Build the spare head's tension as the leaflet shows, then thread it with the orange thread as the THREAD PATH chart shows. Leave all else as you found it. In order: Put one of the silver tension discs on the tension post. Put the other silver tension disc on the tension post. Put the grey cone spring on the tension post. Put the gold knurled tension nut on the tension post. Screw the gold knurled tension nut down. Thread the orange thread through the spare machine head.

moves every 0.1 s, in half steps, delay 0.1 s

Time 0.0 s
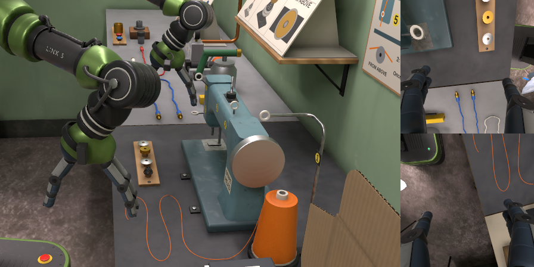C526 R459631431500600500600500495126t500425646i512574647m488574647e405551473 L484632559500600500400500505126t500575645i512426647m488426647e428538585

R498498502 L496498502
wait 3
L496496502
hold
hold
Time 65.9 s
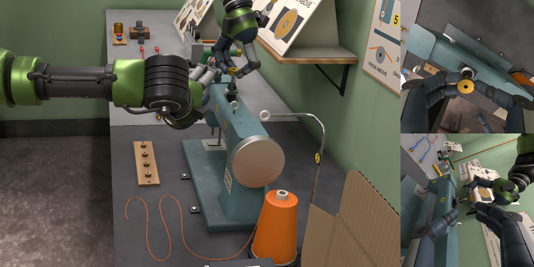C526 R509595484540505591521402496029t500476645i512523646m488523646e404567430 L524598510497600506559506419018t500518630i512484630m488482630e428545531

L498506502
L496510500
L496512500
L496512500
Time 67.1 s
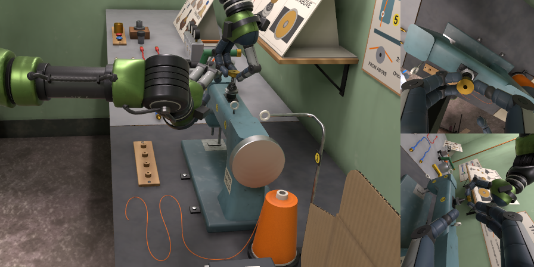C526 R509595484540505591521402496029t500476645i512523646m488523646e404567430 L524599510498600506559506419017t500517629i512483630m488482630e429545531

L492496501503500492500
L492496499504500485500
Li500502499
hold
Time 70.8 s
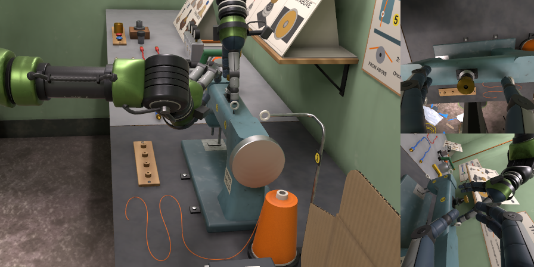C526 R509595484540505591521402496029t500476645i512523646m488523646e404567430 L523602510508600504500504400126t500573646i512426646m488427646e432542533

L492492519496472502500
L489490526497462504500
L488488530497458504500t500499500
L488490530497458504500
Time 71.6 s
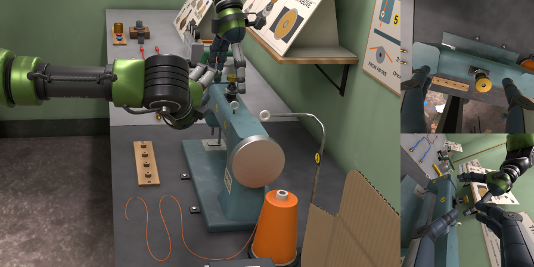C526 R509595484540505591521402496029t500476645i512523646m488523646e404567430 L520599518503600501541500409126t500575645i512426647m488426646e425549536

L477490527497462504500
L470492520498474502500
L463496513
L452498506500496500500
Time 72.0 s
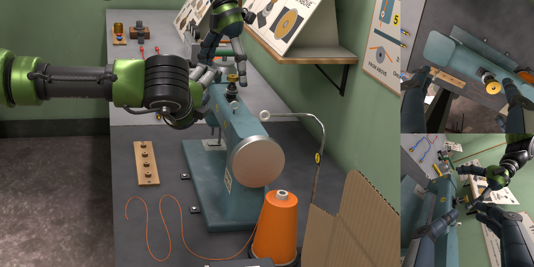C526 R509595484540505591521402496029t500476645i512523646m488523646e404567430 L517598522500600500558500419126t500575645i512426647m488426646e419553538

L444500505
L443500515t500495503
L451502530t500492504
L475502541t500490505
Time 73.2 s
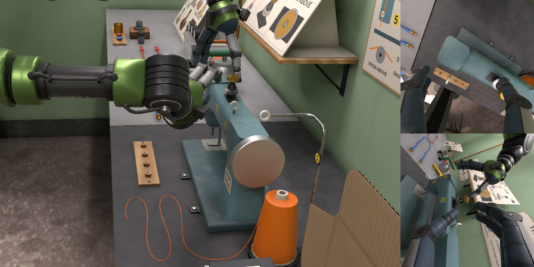C526 R509595484540505591521402496029t500476645i512523646m488523646e404567430 L517598527500600500559500420126t500572647i512426647m488426646e420552539

L456498469t500506497
L440500487
L438500508t500497501
L453502528t500493503
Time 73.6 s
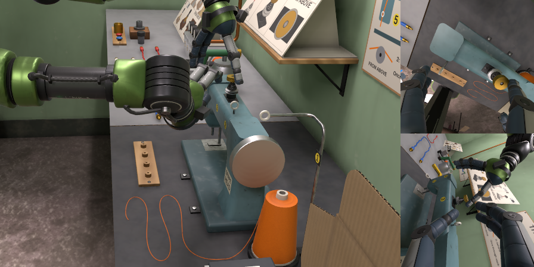C526 R509595483540505591521402496029t500476645i512523646m488523646e403568430 L511598522501600500559499419126t500584641i512426647m488426646e413557538

L475502539t500491504
L505502542t500491504
L529502535t500492504
L549500520
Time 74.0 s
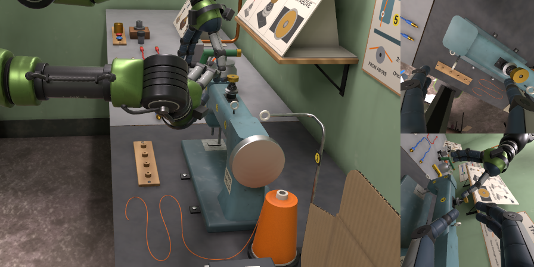C526 R508595484540505591521402496029t500476645i512523646m488523646e404567430 L507598527500600499557499418126t500575645i512426647m488426646e412557540

L557502501
L546500480t500502499
L528498466t500505498
L499496460t500506498
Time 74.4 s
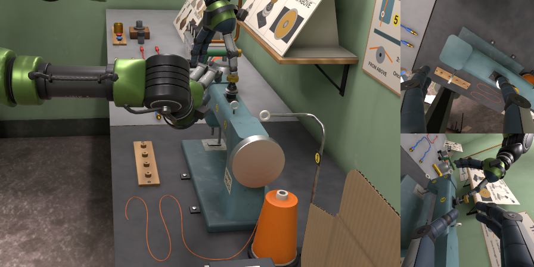C526 R509596484540505591521402496029t500476645i512523646m488523646e404567430 L516599528500600500559500419126t500569648i512426647m488426646e420552540

L475496461t500507497
L452498472t500506497
L438500488t500502499
L439500510t500496502
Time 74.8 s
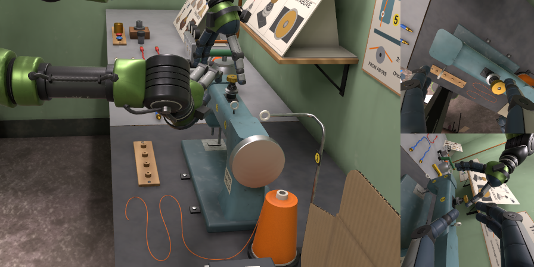C526 R509595484540505591521402496029t500476645i512523646m488523646e403568430 L514598522500600500560500420126t500582642i512426647m488426646e415555538

L451502528t500493504
L477502541t500491505
L503502544t500491504
L528500533t500494502
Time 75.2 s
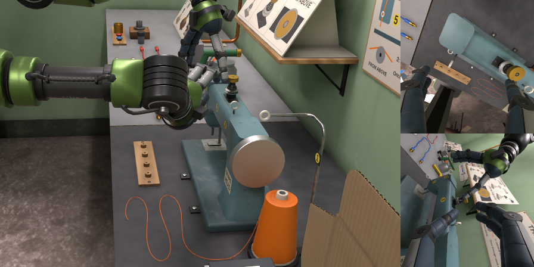C526 R508595484540505591521402496029t500476645i512523646m488523646e404567430 L507598527500600499558499419126t500575646i512426647m488426646e411558539

L547500518t500496501
L550500498t500501500
L544498480t500504499
L524496467t500506498
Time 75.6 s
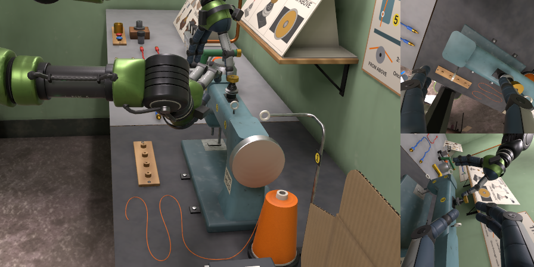C526 R509595484540505591521402496029t500476645i512523646m488523646e404567430 L514599529500600500559500419126t500569648i512426647m488426646e419553540

L503496459t500508497
L475496461t500508496
L454498469t500507496
L438500488t500503498
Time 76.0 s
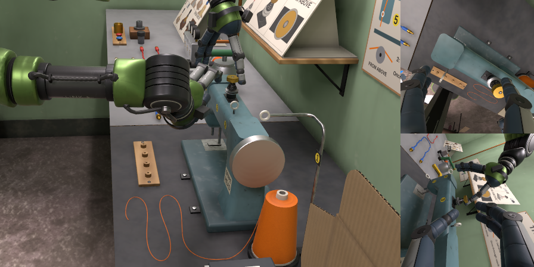C526 R509595484540505591521402496029t500476645i512523646m488523646e403568430 L515598523500600500560500420126t500581643i512426647m488426646e417554538

L436500508t500497501
L453502528t500494503
L475502541t500492504
L505502542t500491504
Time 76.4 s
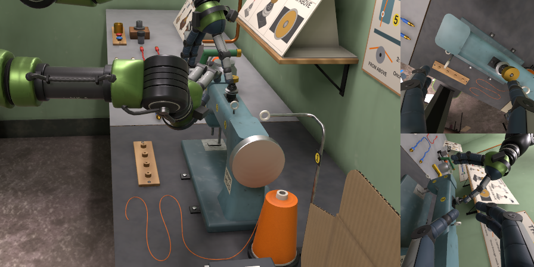C526 R508595483540505591521402496029t500476645i512523646m488523646e404567430 L507598524501600500559499419126t500580643i512426647m488426646e411558539

L529502535t500493504
L549500520t500494503
L555502503
L537498493t500502499
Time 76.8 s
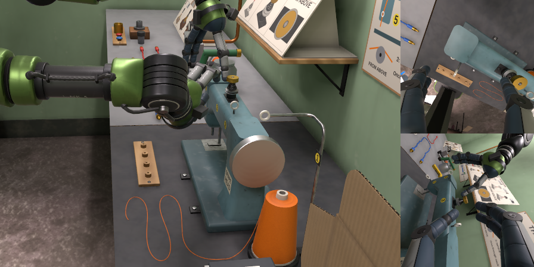C526 R509595484540505591521402496029t500476645i512523646m488523646e404567430 L512599529500600499558500419126t500569648i512426647m488426646e417554540

L517496492t500505498
Lt500505498
Lt500505498
Lt500505498
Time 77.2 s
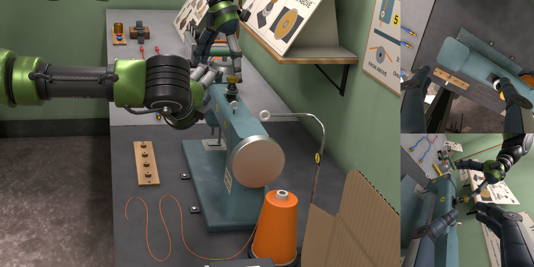C526 R509595484540505591521402496029t500476645i512523646m488523646e404568430 L516599528500600500559500419126t500571647i512426647m488426646e419553540

L496498499t500506498
L501498490t500506498
L507498477t500505498
L502498468t500503498
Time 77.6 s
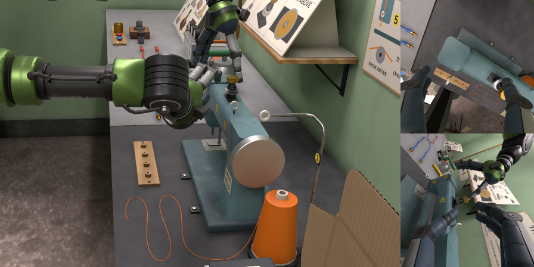C526 R509595484540505591521402496029t500476645i512523646m488523646e404567430 L516598528500600500559500419126t500576645i512426647m488426646e420552540

L487498463
L466498470t500501499
L449500482t500499500
L441500499t500497501
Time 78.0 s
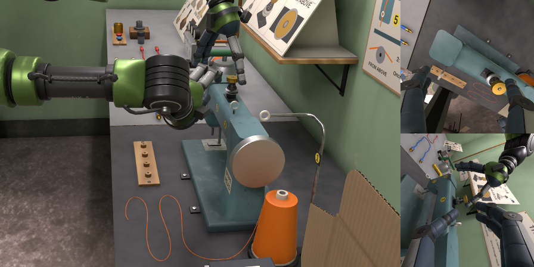C526 R509595484540505591521402496029t500476645i512523646m488523646e403567430 L515598522500600500559500420126t500581643i512426647m488426646e416555538

L446502519t500494503
L462502535t500491504
L485502542t500491505
L513500539t500492504
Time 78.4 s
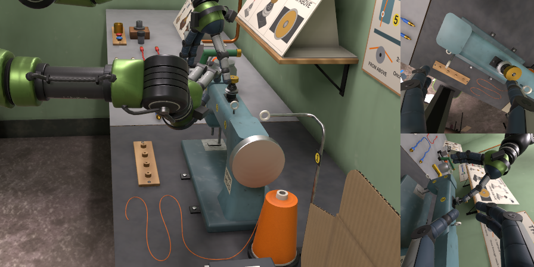C526 R508595484540505591521402496029t500476645i512523646m488523646e404567430 L507598525501600500558499419126t500577644i512426647m488426646e411558539

L534500528t500496502
L546498510t500499500
L548498494t500503499
L539496477t500506498
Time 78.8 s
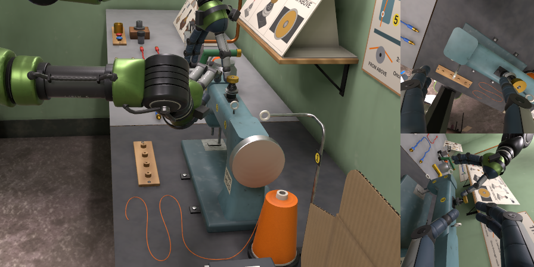C526 R509595484540505591521402496029t500476645i512523646m488523646e404567430 L512599529500600500559500419126t500569648i512426647m488426646e417554540

L524496465t500508497
L499498460t500509496
L475498461t500509496
L452498474t500506497
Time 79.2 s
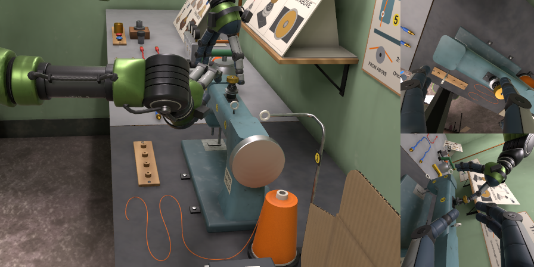C526 R509595484540505591521402496029t500476645i512523646m488523646e404567430 L517599525500600500560500420126t500576645i512426647m488426646e419553538

L438498490
L441500511t500497501
L453502528t500494503
L477502539t500492504
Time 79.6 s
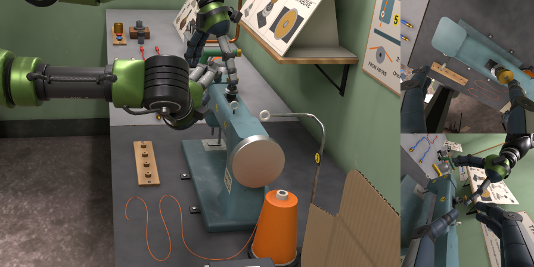C526 R508595483540505591521402496029t500476645i512523646m488523646e403567430 L508598522501600500559499419126t500583642i512426647m488426646e411558538

L505502542t500492504
L528500533t500494503
L547500520
L552500500
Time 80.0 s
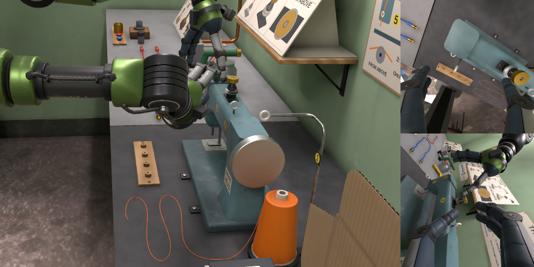C526 R508595484540505591521402496029t500476645i512523646m488523646e404567430 L509598529500600499558499418126t500572647i512426647m488426646e415556540

L546498482t500502499
L528496468t500505497
L505496459t500507497
L479496460t500507497
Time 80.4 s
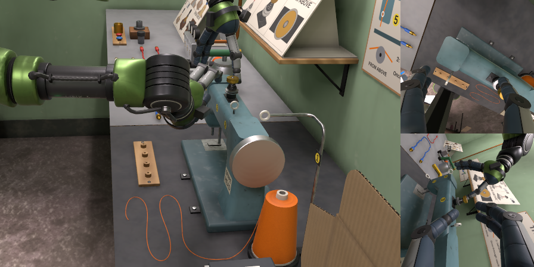C526 R509595484540505591521402496029t500476645i512523646m488523646e404567430 L517599527500600500559500419126t500571647i512426647m488426646e420552539

L458498469t500507497
L442500485
L436500504t500498501
L448502523t500495503
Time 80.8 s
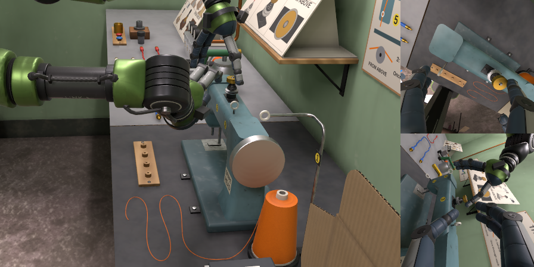C526 R509595484540505591521402496029t500476645i512523646m488523646e403568430 L512598522501600500559499419126t500583642i512426647m488426646e414556538

L468502538t500492504
L497502541t500493504
L521500538t500494502
L541500525
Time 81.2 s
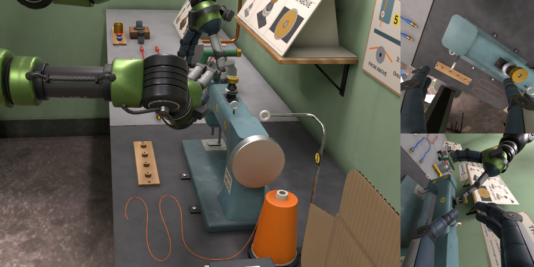C526 R508595484540505591521402496029t500476645i512523646m488523646e404567430 L506598526500600499558499418126t500576645i512426647m488426646e412557540

L558500513t500497501
L556502493t500501500
L541498473t500506498
L513498462t500508497
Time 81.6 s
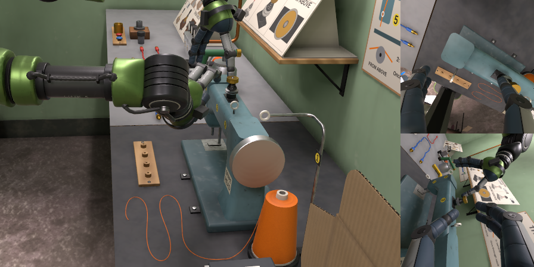C526 R509595484540505591521402496029t500476645i512523646m488523646e404567430 L516599529500600499558500419126t500569648i512426647m488426646e420552540

L487496459
L475496465t500504499
L482496470t500502499
L493498479
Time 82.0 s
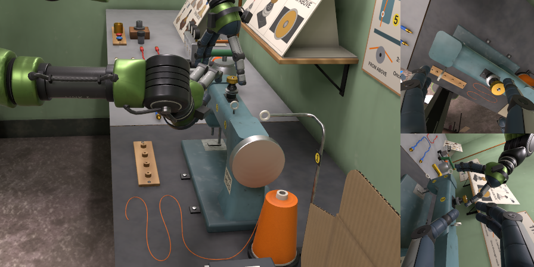C526 R509595484540505591521402496029t500476645i512523646m488523646e403568430 L515598521500600500559500419126t500578644i512426647m488426646e418553538

L502498488t500497501
hold
L502500498
hold
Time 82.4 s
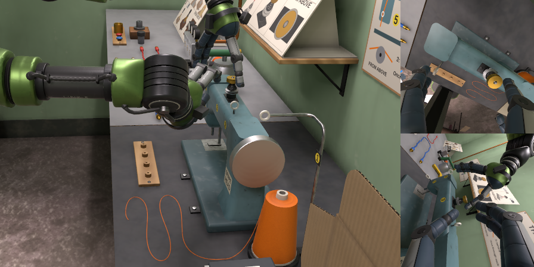C526 R509595484540505591521402496029t500476645i512523646m488523646e404567430 L516598520500600500559500419126t500576645i512426647m488426646e419553537

hold
hold
hold
hold
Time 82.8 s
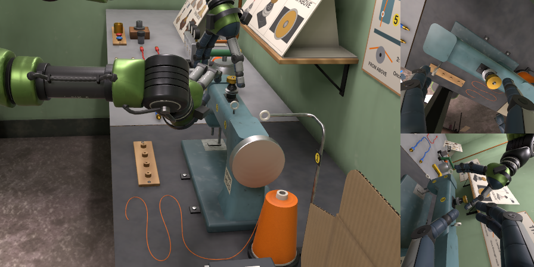C526 R509595484540505591521402496029t500476645i512523646m488523646e404567430 L516598520500600500559500419126t500576645i512426647m488426646e419553537

hold
R481520476503502506500t500505500i500492500m500492500 L496474497t500491500i500509499m500509500
R464542452508506513500i500490500m500490500 L489458489500502496500t500487500i500512499m500513500
R449560432510508519500t500505500i500495500m500495500 L469476462497508488500t500488500i500511499m500512500
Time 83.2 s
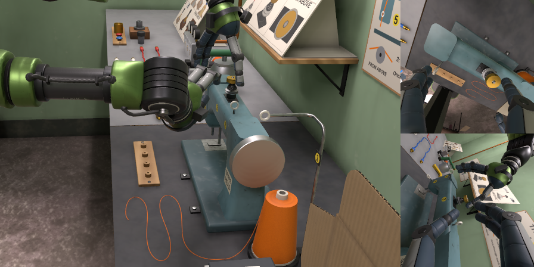C526 R507598481541505591524403494021t500480646i512517647m488517647e402568430 L516595519501600500558499419116t500568646i512434647m488434647e419553537

R446564426512508519500t500505500i500496500m500496500 L447516432491516479500t500489500i500511500m500511500
R446564424510508519500t500503500i500500501m500500501 L433552414491520473500t500488500i500513500m500512500
R446564426510508519500t500506498i500495499m500495499 L431570412490520469500t500488500i500513500m500512500
R447564428510508519500t500502500i500498500m500498500 L431580416490520469500t500489500i500512500m500512500
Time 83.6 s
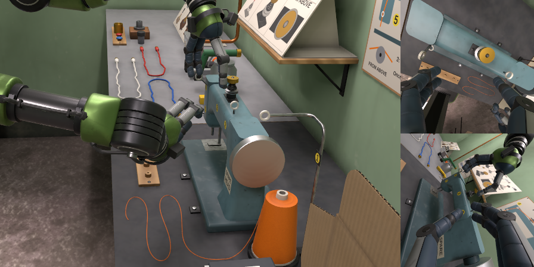C526 R498609467545504589535407486012t500485645i512514647m488514647e396569428 L506601506515599495549488414087t500553646i512449646m488449647e405561534

R447566430510508519500t500506498i500495498m500495498 L431586418488518469500t500489500i500512500m500512500
R447566432511508521500t500500501i500501500m500501500 L430588422490518469500t500488500i500512500m500512500
R443568435511508521500 L430592426490518469500t500488500i500512500m500512500
R440568437513508521500i500502501m500502501 L431594428490518469500t500488500i500512500m500512500
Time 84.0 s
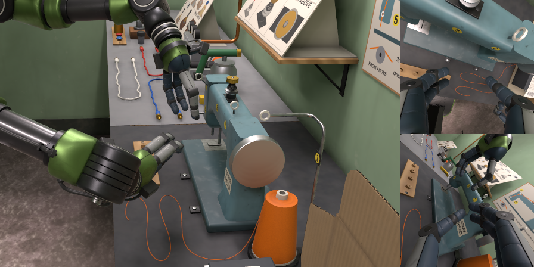C526 R489621455549503587545413478008t500487645i512512646m488512646e394569427 L495616492531594487536475410059t500539646i512463646m488463647e387567534

R438570441512508519500 L431596430490516469500t500488500i500512500m500512500
R435570448511508521500 L431596432490516469500t500488500i500512500m500512500
R434572452511508521500 L433598434492516469500t500487500i500512500m500512500
R431574460511508521500 L433598434492516469500t500487500i500512500m500512500
